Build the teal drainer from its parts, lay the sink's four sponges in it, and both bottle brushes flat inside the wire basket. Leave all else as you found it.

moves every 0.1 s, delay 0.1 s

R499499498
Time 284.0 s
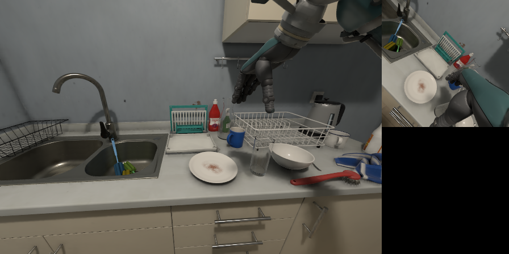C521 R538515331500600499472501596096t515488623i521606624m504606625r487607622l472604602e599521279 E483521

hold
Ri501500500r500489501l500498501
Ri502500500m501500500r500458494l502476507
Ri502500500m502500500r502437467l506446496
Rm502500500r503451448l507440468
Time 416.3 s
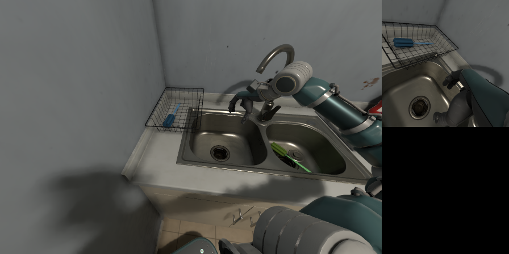C544 R552584354487599496470500596062t515508624i523585625m506585625r490541567l479539560e615563275 E475544

R555500496500516498500e504517474
R556499499500516498500e502514479
R555499500500515499500
R555499500500516499500
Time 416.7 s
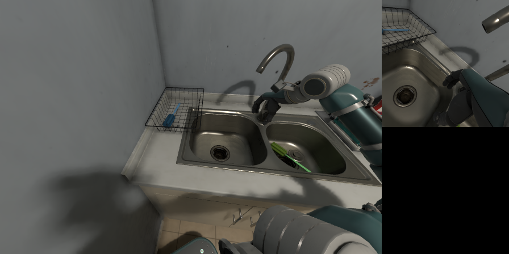C544 R576584353488599499493500600062t515508624i523585625m506585625r490541567l479539560e617571264 E475544

R555500500500516499500
R555500500500516499500e500507489
R555500500500516499500e499507493
R555499500500516499500e500503494
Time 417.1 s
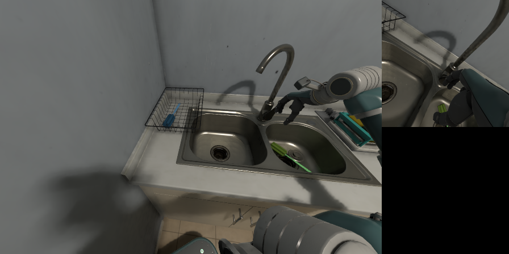C544 R599584353489599501516500599062t515508624i523585625m506585625r490541567l479539560e617574257 E475544

R555499500500516498500e500501497
R555500500500516498500
R553503501500516499500
R547514501500516499500
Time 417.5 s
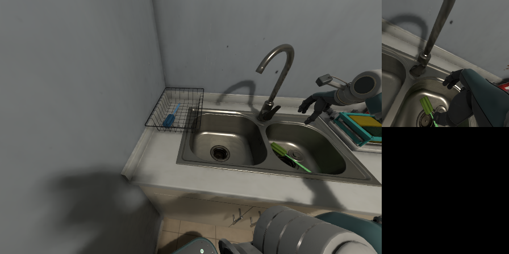C544 R623584353490599503538501592062t515508624i523585625m506585625r490541567l479539560e617575255 E475544

R538528501500516499500
R522542500500516498500e499508491
R508551499500517498500e498511490
R499555500500516499500e498510491
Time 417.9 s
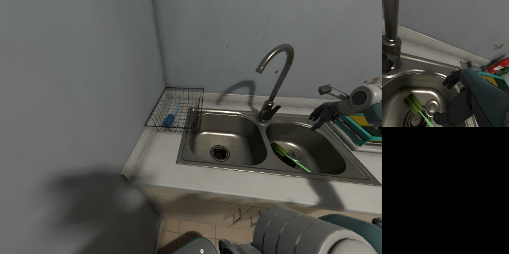C544 R636597353493600505559501581062t515508624i523585625m506585625r490541567l479539560e617576253 E475544

R498556500500516499500e498508495
R498556500500516499500e498507499
R498555500500515499500e498506503
R499552499500510500500e498506504
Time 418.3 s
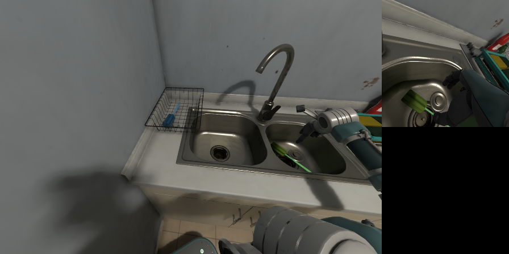C544 R636618353495600506574500567062t515508624i523585625m506585625r490541567l479539560e616579250 E475544

R499547499e497508504
R499537499500501500500e498506503
R499525500e498505504
R499512500
